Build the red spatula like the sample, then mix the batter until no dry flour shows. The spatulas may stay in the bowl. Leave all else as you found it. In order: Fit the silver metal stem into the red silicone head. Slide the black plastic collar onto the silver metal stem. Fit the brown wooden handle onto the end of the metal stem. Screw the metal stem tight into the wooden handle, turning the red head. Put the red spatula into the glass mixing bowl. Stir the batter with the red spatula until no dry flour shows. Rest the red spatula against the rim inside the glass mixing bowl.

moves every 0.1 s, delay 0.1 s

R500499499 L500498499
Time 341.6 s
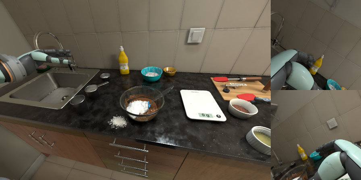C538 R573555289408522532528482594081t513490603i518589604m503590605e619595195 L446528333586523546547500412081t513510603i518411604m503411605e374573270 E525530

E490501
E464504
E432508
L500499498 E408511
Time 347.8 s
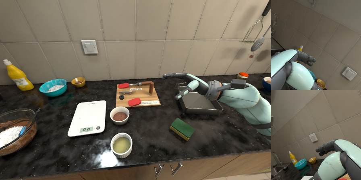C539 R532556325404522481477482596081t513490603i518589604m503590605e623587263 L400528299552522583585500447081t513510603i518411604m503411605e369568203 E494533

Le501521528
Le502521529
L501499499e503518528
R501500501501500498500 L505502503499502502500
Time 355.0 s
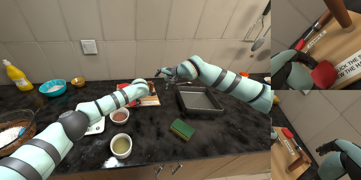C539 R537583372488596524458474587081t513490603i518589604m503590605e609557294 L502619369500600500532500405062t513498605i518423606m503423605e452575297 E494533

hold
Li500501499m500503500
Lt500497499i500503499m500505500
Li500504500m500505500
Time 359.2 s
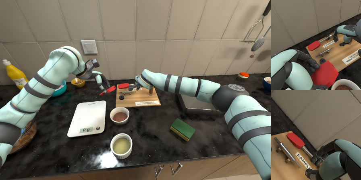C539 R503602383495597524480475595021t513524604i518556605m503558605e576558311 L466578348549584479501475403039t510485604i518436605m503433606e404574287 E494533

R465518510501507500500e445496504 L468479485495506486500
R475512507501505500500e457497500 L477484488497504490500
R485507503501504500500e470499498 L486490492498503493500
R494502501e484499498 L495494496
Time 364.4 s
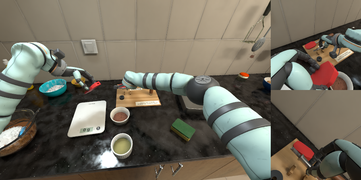C539 R489604389492597523490477597006t513530606i518549606m504548605e553551313 L454570343562572470488471405039t510485604i518436605m503433606e394574280 E494533

R506448495493496511500 L508517523507496509500e519510511
R508457490492495513500 L510521527508496510500
R510466486491495515500 L510523529509495512500
R511474484490495515500 L510523530510495512500
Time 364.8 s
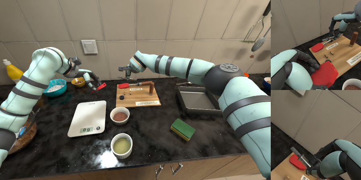C539 R491584386474596511487485598006t513530606i518549606m504548605e563541312 L456579355553583481497480402039t510485604i518436605m503433606e401578284 E494533

R511478483490494515500 L510523530510495512500
R511480483491494515500 L509523529510495512500
R511481483490495515500 L509523529510495512500
R511481483490495516500 L509524529510495512500
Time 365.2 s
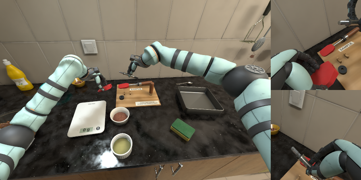C539 R495575378452588495481496598006t513530606i518549606m504548605e576541310 L460591369538592497506494400039t510485604i518436605m503433606e410581288 E494533

R511481483490494516500 L509524529509495511500
R511482482490494515500 L509524528509496511500
R510482482490495515500 L508525525509496510500
R509482483490495515500 L505525517507497507500
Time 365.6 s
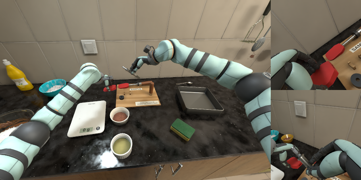C539 R498566370435573478473505596006t513530606i518549606m504548605e586545308 L463602382522597510512508401039t510485604i518436605m503433606e420582291 E494533

R509482483490494515500 L502524509504498504500
R509482482490494516500 L500523503
R509482482490495516500 L499520499
R509482482491495515500 L500514498
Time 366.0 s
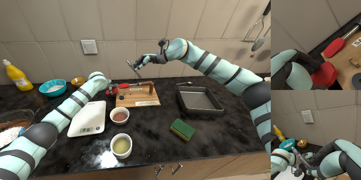C539 R502558363423552463463511592006t513530606i518549606m504548605e593551305 L464613387516598515514513402039t510485604i518436605m503433606e425585292 E494533

R509483483491494515500 L500507498
R508483483490494515500 L500504498
R507482482490494515500 L499502499
R508482482490494515500
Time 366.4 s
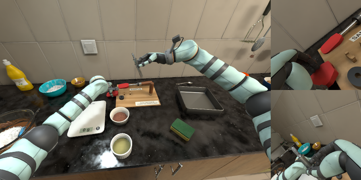C539 R506550355417527451453515587006t513530606i518549606m504548605e597557302 L464618387516597516514513402039t510485604i518436605m503433606e425587291 E494533

R508483482491495515500
R507483483491495514500 L500498498
R506485485492495513500
R504489488494496510500
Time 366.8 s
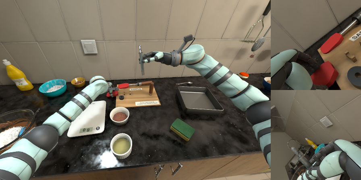C539 R509542348418501442443515581006t513530606i518549606m504548605e600564299 L464618387516597516514513402039t510485604i518436605m503433606e425587291 E494533

R502492492496498507500
R501495495
R500497497
R499498498500499500500
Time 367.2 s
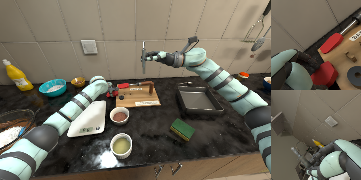C539 R511539345420491440440514579006t513530606i518549606m504548605e601569298 L464618387516597516514513402039t510485604i518436605m503433606e425587291 E494533

hold
hold
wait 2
R498498498
R497498498 L498498498
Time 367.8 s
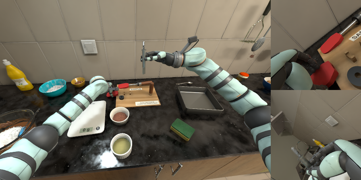C539 R511539345421491440439514578006t513530606i518549606m504548605e601569298 L464618387516597516514513402039t510485604i518436605m503433606e425587291 E494533

hold
L499498499
R499499498
hold
L500498498501500500500t504479495i500513497m500509497
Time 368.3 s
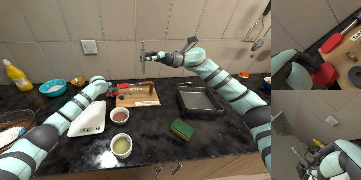C539 R510539345421491440439514578006t513530606i518549606m504548605e601569298 L463618387516597516514513402039t510485604i518436605m503433606e425587291 E494533

L499500498502499499500t501495500i500503500m500502500
L499501497503499498500t500501500i500499500m500499500
L500500497503499499500t499501500i500499500m500498500
L499499498502499500500t499501500i500498500m500498500
